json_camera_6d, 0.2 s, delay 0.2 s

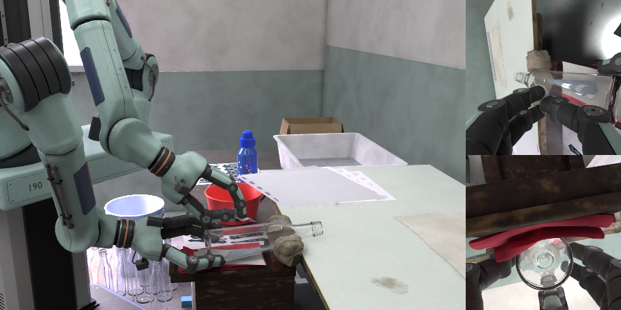R -44 199 1079, 95 18 26, -14 -50 85, 65, tips 0 -45 177, 15 43 178, -15 43 178. L 4 121 1065, 78 56 28, -60 79 12, 0, tips 0 7 177, 15 -7 179, -15 -7 179. Camera 644, 0 -96 -27
{"right": {"position": [-0.044, 0.199, 1.079], "rotation": [-0.280, 0.847, 0.451, -0.137, -0.500, 0.855], "gripper": 0.065, "thumb": [0.000, -0.045, 0.177], "index": [0.015, 0.043, 0.178], "middle": [-0.015, 0.043, 0.178]}, "left": {"position": [0.004, 0.121, 1.065], "rotation": [0.154, 0.264, -0.952, -0.604, 0.788, 0.121], "gripper": 0.000, "thumb": [0.000, 0.007, 0.177], "index": [0.015, -0.007, 0.179], "middle": [-0.015, -0.007, 0.179]}}

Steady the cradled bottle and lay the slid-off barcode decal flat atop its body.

{"right": {"position": [-0.043, 0.199, 1.079], "rotation": [-0.280, 0.848, 0.451, -0.138, -0.500, 0.855], "gripper": 0.051, "thumb": [0.000, -0.040, 0.176], "index": [0.015, 0.040, 0.178], "middle": [-0.015, 0.040, 0.177]}, "left": {"position": [-0.005, 0.130, 1.067], "rotation": [0.154, 0.263, -0.952, -0.604, 0.788, 0.120], "gripper": 0.000, "thumb": [0.000, -0.003, 0.173], "index": [0.015, 0.002, 0.176], "middle": [-0.015, 0.002, 0.175]}}
